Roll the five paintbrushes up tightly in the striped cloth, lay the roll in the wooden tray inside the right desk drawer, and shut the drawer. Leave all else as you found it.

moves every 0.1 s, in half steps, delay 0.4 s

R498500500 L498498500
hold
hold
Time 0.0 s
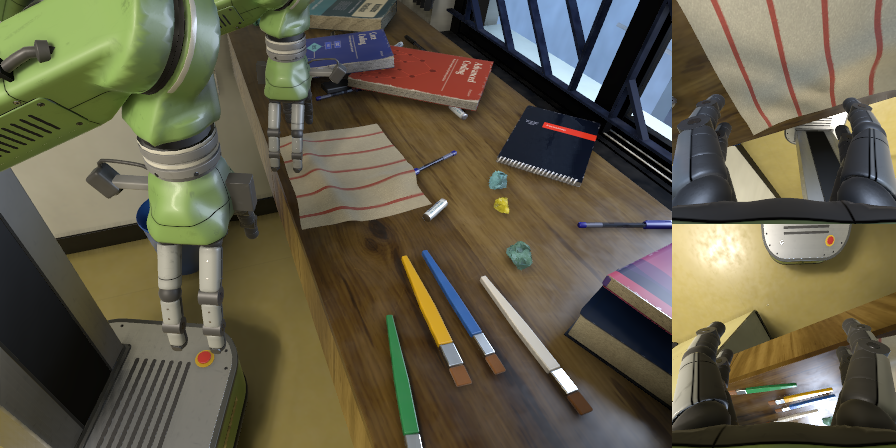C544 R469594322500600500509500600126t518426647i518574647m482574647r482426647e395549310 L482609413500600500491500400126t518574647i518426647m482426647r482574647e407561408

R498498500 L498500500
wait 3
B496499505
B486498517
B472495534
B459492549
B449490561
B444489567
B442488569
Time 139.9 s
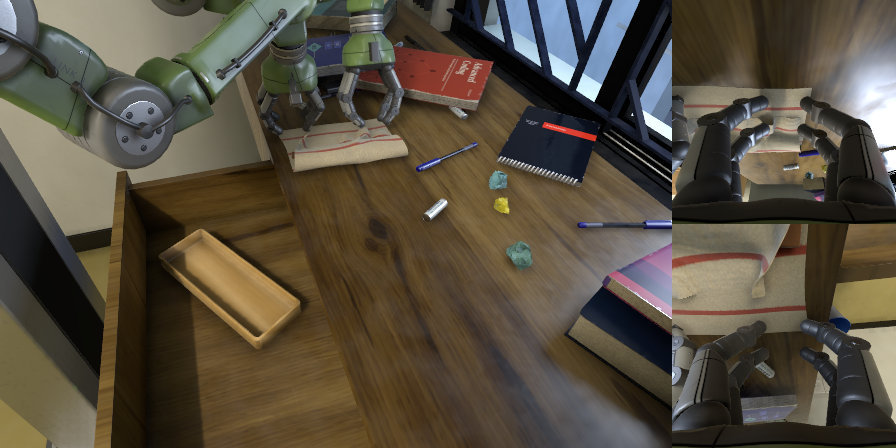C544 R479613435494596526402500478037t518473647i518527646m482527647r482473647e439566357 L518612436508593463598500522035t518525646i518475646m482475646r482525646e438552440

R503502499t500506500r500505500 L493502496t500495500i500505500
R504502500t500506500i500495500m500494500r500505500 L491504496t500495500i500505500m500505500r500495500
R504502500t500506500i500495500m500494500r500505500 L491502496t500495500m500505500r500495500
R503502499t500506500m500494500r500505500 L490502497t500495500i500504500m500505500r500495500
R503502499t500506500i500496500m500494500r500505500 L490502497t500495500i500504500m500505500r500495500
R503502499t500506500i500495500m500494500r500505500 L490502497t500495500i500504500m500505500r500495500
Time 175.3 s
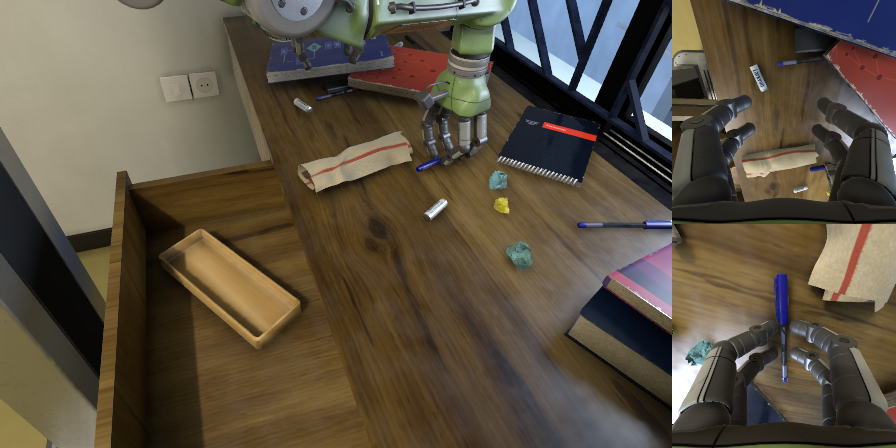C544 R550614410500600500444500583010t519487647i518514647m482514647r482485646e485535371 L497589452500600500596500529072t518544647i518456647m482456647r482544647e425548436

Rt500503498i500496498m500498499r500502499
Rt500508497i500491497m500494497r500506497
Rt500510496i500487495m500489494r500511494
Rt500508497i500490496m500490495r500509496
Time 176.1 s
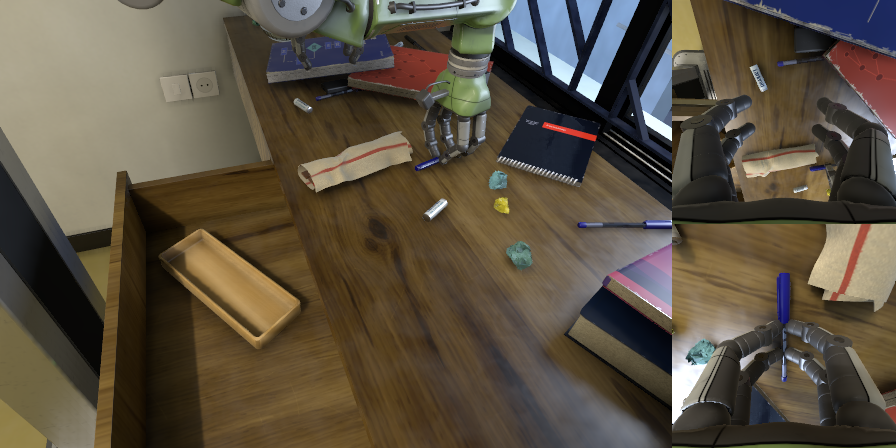C544 R550614410500600500444500583001t519492646i518509647m482508646r482492645e485535371 L497589452500600500596500529072t518544647i518456647m482456647r482544647e425548436

Ri500494498
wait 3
R493502496
R485502490
R473502482
R464502478
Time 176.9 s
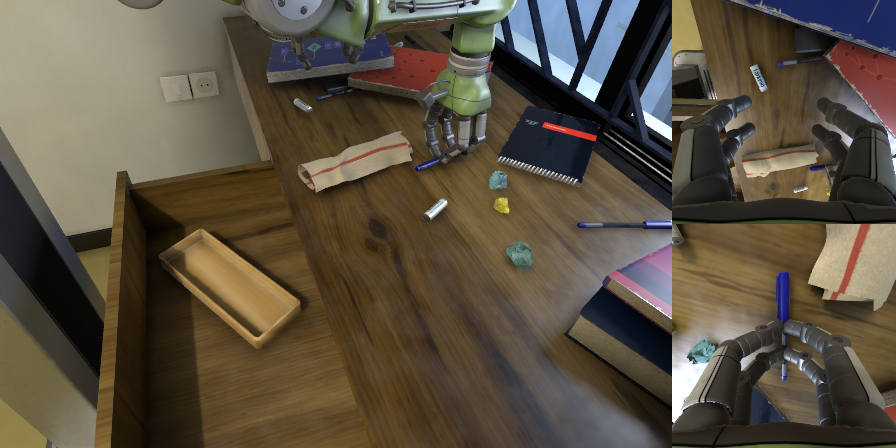C544 R550614410500600500444500583000t519493646i518508646m482506645r482493646e485535371 L497589452500600500596500529072t518544647i518456647m482456647r482544647e425548436

R461502476
R462502477
R468502480
R479502488
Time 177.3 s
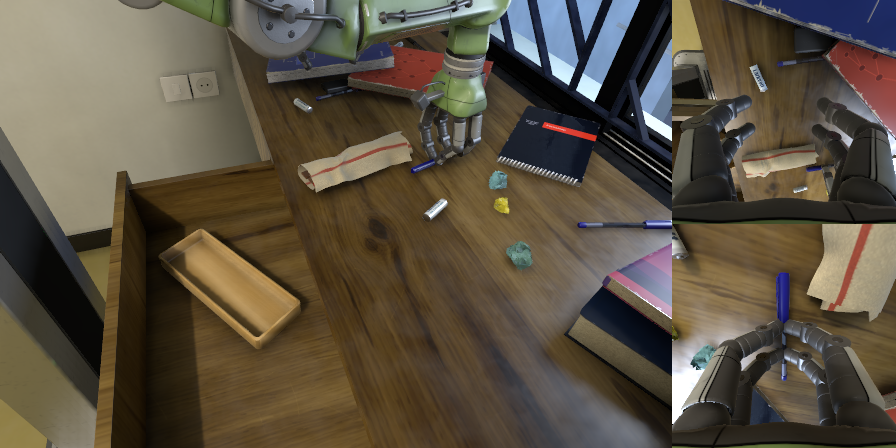C544 R546614407500600501444500583000t518493646i518508646m482506645r482493645e480542368 L497589452500600500596500529072t518544647i518456647m482456647r482544647e425548436

R490502493
hold
hold
Rt500504498i500495498m500497499r500503498
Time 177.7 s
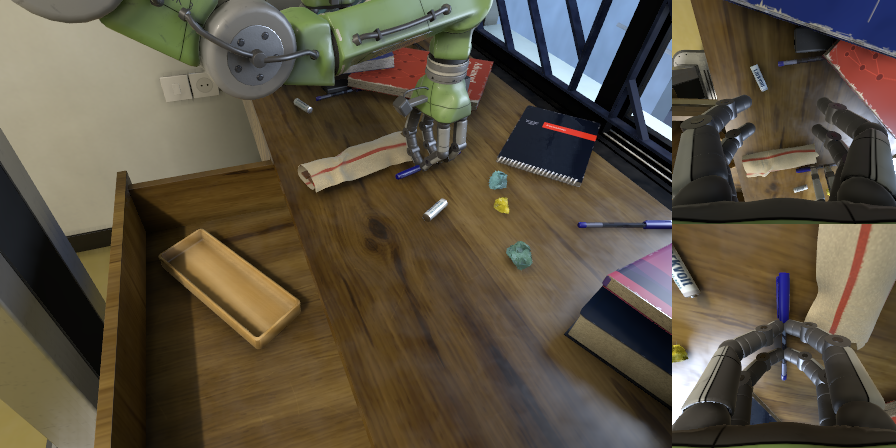C544 R541613404500600501444500583000t518493646i518508646m482506645r482494645e474549364 L497589452500600500596500529072t518544647i518456647m482456647r482544647e425548436

Rt500501499i500498499m500499499r500501499
Rt500499500i500501500m500501500r500499500
Rt500498500r500498500
Rt500498500i500502500m500502500r500498500
Rt500497500i500503500m500503500r500497500
Rt500493500i500507500m500507500r500494500
Rt500487500i500514500m500515501r500488501
Rt500484500i500521500m500518501r500483501
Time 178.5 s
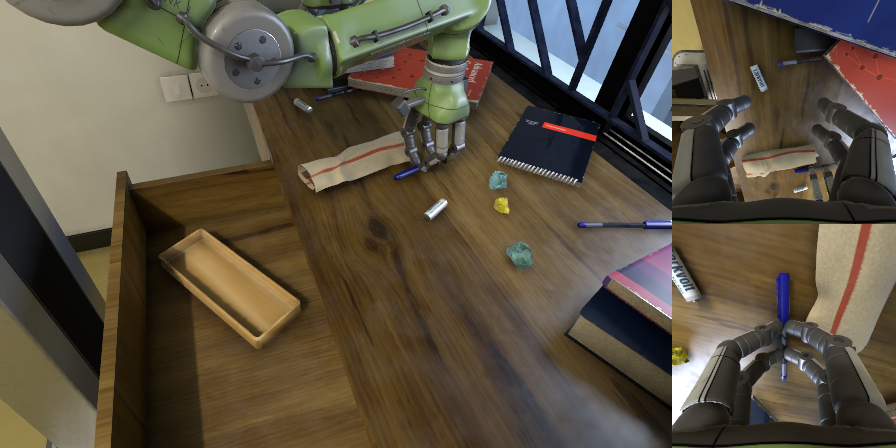C544 R540614404500600500444500583001t518492646i518509646m482507645r482493645e474549364 L497589452500600500596500529072t518544647i518456647m482456647r482544647e425548436

Rt500483500i500519500m500519501r500481501
Rt500483501i500517501m500518501r500480501
Rt500483500i500516500m500518500r500481500
Rt500483500i500517500m500519500r500481500
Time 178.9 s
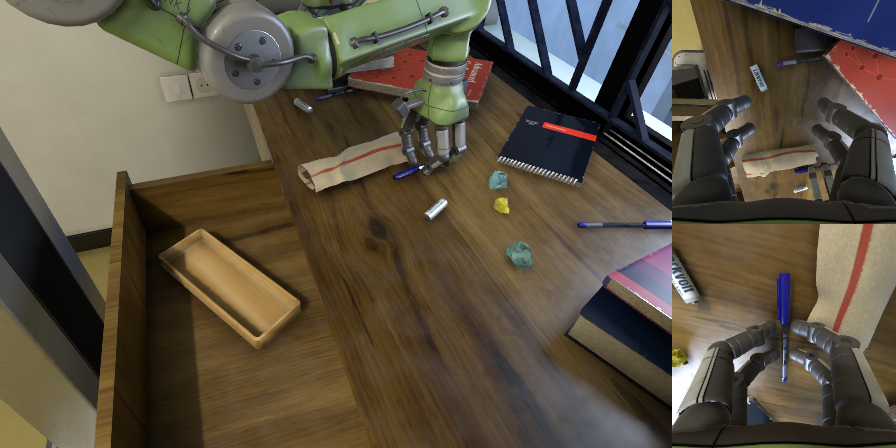C544 R540614403500600500444500583027t518479646i518522646m482520646r482481646e473549364 L497589452500600500596500529072t518544647i518456647m482456647r482544647e425548436

Ri500511500m500513500
Rr500493500
Ri500502500
hold
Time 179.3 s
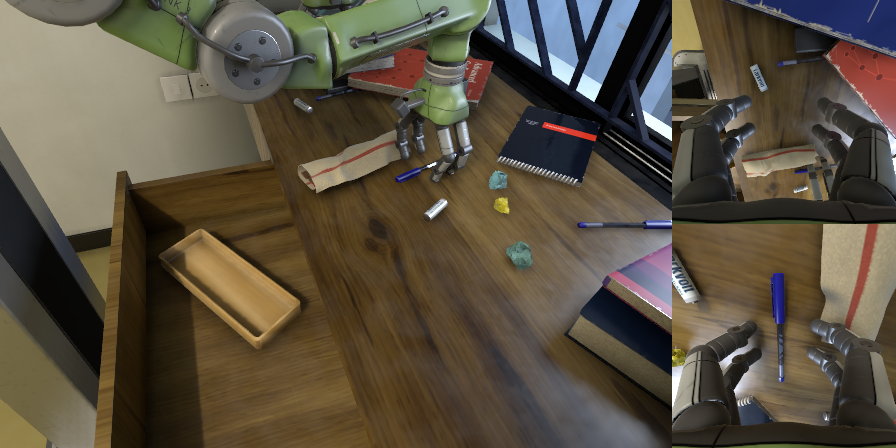C544 R540614403500600500444500583064t518460647i518540647m482539647r482461647e473549364 L497589452500600500596500529072t518544647i518456647m482456647r482544647e425548436

R498498499
R498496499
R498494499
R498490499
R498478499
R496466498
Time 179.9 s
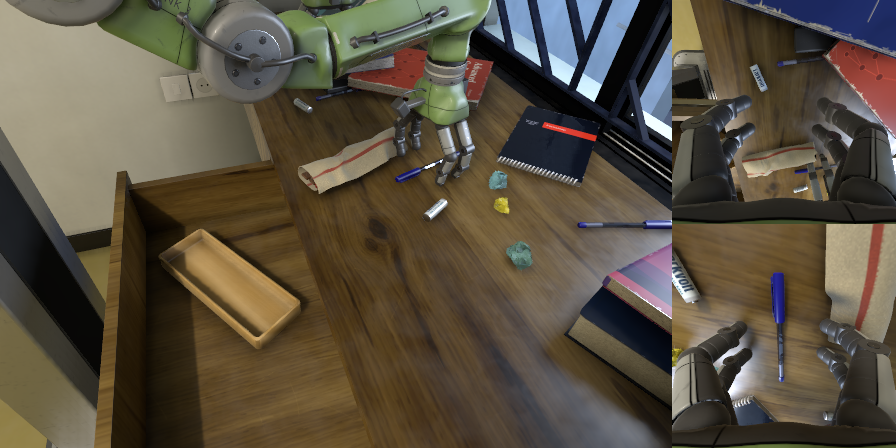C544 R540614403500600500444500583081t518451647i518548647m482549647r482451647e473549364 L497589452500600500596500529072t518544647i518456647m482456647r482544647e425548436

R491458500500502500500
R480456504
R465464507500502500500
R454474511
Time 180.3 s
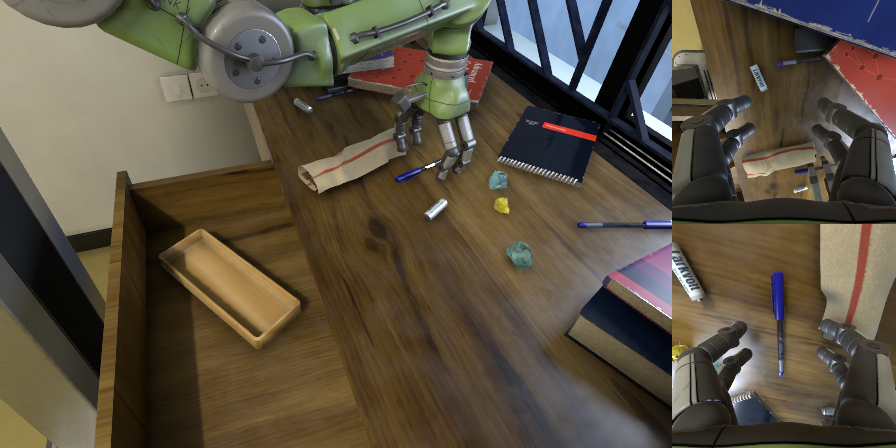C544 R540611404500600500444500583081t518451647i518548647m482549647r482451647e473549364 L497589452500600500596500529072t518544647i518456647m482456647r482544647e425548436

R449482513499502502500
R447484512499504502500
R447484512
R447484512500502500500
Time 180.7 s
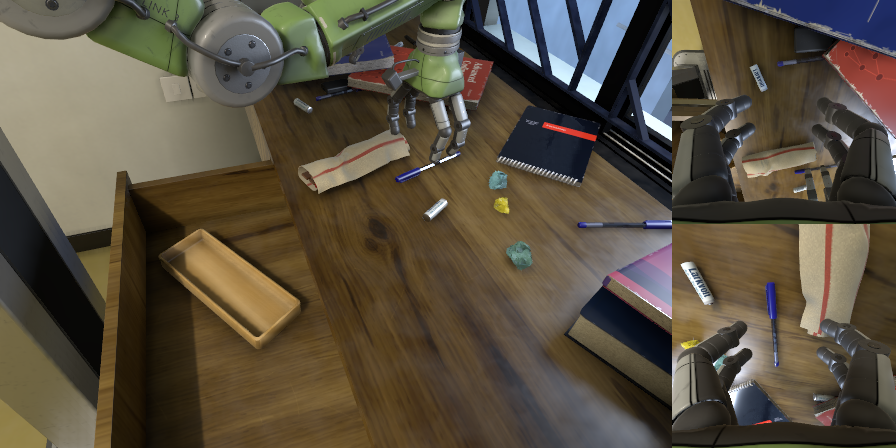C544 R535603405500600501445500584081t518451647i518548647m482549647r482451647e471550364 L497589452500600500596500529072t518544647i518456647m482456647r482544647e425548436

R448488506500502500500
R450492498499502502500
R454498489
R460500482
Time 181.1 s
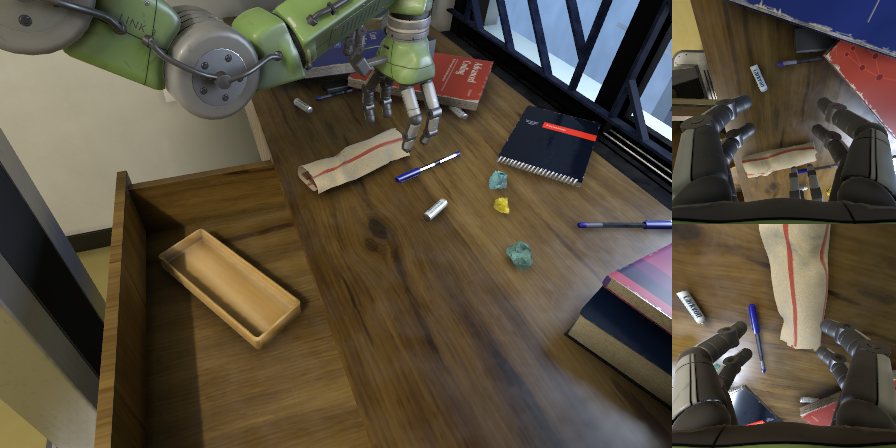C544 R525599408500600501447500585081t518451647i518548647m482549647r482451647e464554363 L497589452500600500596500529072t518544647i518456647m482456647r482544647e425548436

R465502481
R470502483
R483502489
hold
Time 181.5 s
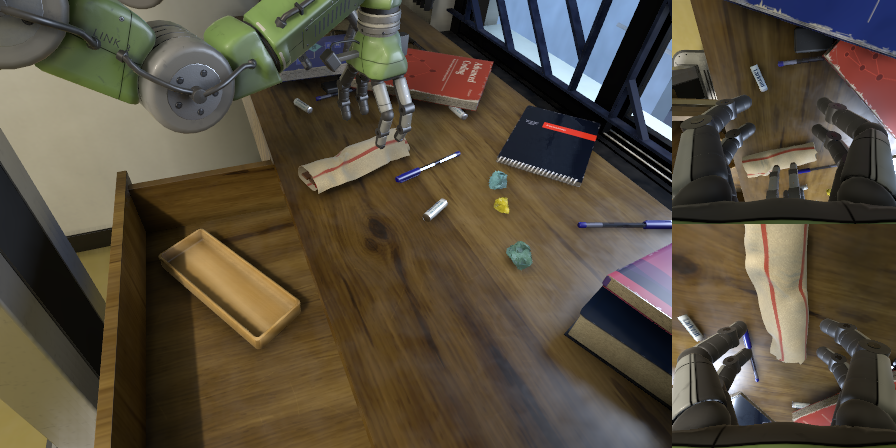C544 R515598407500600500448500585081t518451647i518548647m482549647r482451647e457557361 L497589452500600500596500529072t518544647i518456647m482456647r482544647e425548436

hold
hold
hold
R497516501500496500500
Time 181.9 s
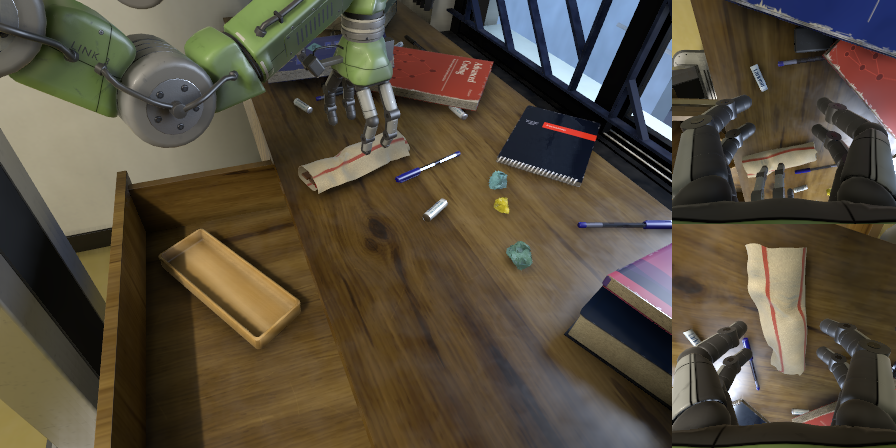C544 R510599404500600500448500585081t518451647i518548647m482549647r482451647e452559358 L497589452500600500596500529072t518544647i518456647m482456647r482544647e425548436

R497534505500492500500
R497542505501490498500
R497542505501490498500
R496538503
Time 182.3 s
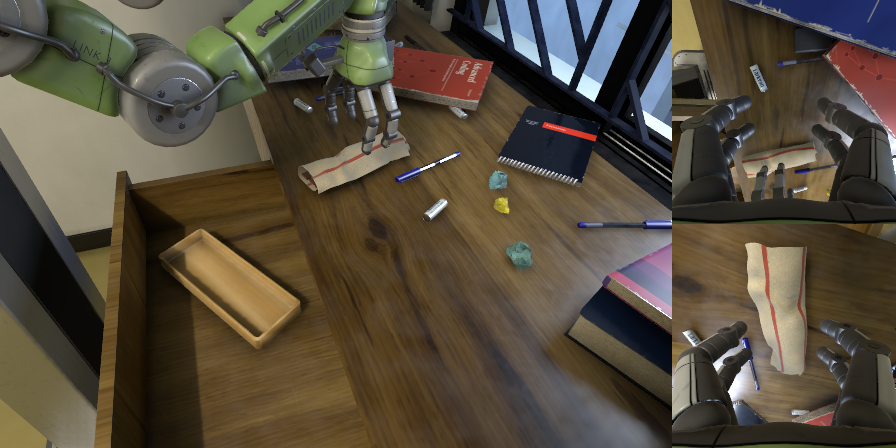C544 R510599404500600500448500585081t518451647i518548647m482549647r482451647e452559358 L497589452500600500596500529072t518544647i518456647m482456647r482544647e425548436

R498532499500498500500
R498528499
R498524499
R498514499
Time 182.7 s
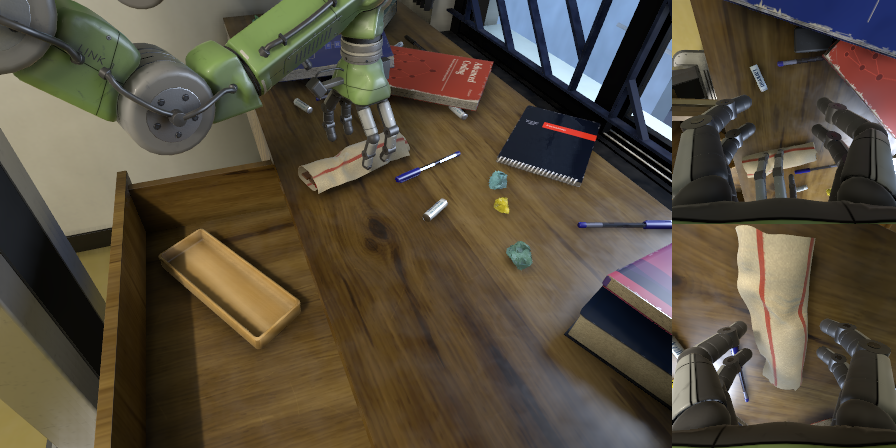C544 R510608406500600500442500581081t518451647i518548647m482549647r482451647e451561358 L497589452500600500596500529072t518544647i518456647m482456647r482544647e425548436

hold
hold
hold
Rt500506500i500494500m500495500r500506500
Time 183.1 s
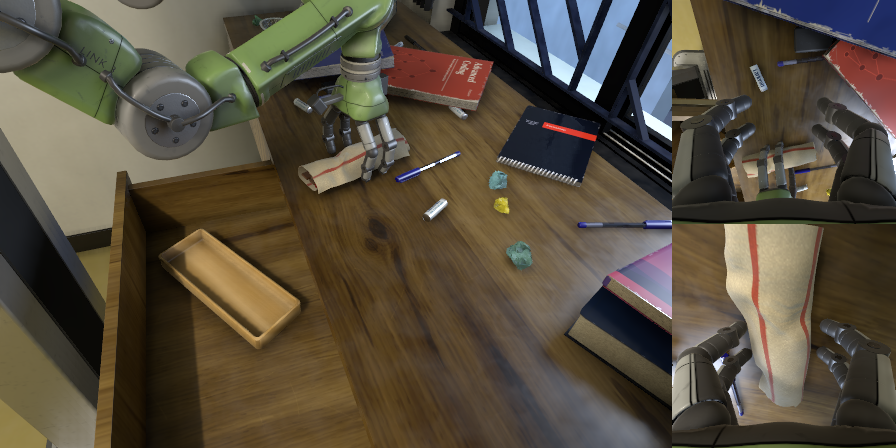C544 R510614406500600500442500581081t518451647i518548647m482549647r482451647e451563357 L497589452500600500596500529072t518544647i518456647m482456647r482544647e425548436

Rt500512500i500489500m500489500r500511500
Rt500512500i500488500m500488500r500512500
Rt500510500i500488500m500488500r500512500
Rt500511500i500488500m500488500r500512500
Rt500511500i500488500m500488500r500512500
Rt500512500i500488500m500488500r500512500
